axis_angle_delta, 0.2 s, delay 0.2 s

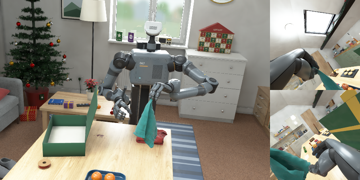R 546 -188 225, 73 62 -28, 65 -76 -1, 32, tips 17 23 124, 26 71 125, 6 71 124, -15 71 121. L 653 -63 376, 61 -54 -58, -43 38 -82, 0, tips 14 -46 120, 24 -53 124, 6 -55 124, -13 -49 121. Base. Camera 2046 -319 917, -94 11 -34, 9 99 7

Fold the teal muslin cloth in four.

right position: -0.4 1.1 -0.3; rotation: 0.00 0.01 1.00 4.7; gripper: 3.2; thumb: 0.0 0.0 0.0; index: 0.0 -0.1 0.0; middle: 0.0 0.0 0.0; ring: 0.0 -0.1 0.0
left position: -0.3 0.4 0.1; rotation: -0.09 0.05 -0.99 10.0; thumb: 0.6 -2.1 -1.1; index: -0.1 1.5 -0.7; middle: 0.0 0.9 -0.4; ring: 0.0 0.0 0.0
base: 0.0 0.0 0.0
